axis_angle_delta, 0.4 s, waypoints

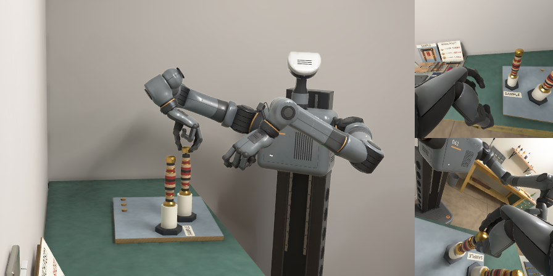R 517 -258 272, 0 0 -100, -30 95 0, 24, tips 17 25 124, 25 66 125, 6 66 124, -13 42 56. L 634 -23 258, -28 -33 -90, -89 44 11, 25, tips 18 -18 108, 26 -74 109, 6 -44 75, -13 -40 66. Camera 2174 550 648, -90 -40 -18, -41 91 4

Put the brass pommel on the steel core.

right position: 0.1 0.0 0.1; rotation: 0.00 0.00 -1.00 30.2; gripper: 1.0; thumb: 0.2 1.7 -0.5; index: -0.1 -0.8 -0.2; middle: 0.0 -0.7 -0.2; ring: 0.0 0.0 0.0
left position: 0.0 -0.1 0.1; rotation: -1.00 0.02 0.07 0.5; thumb: 0.0 0.0 0.0; index: 0.0 0.0 0.0; middle: 0.0 0.0 -0.1; ring: 0.0 0.0 0.0
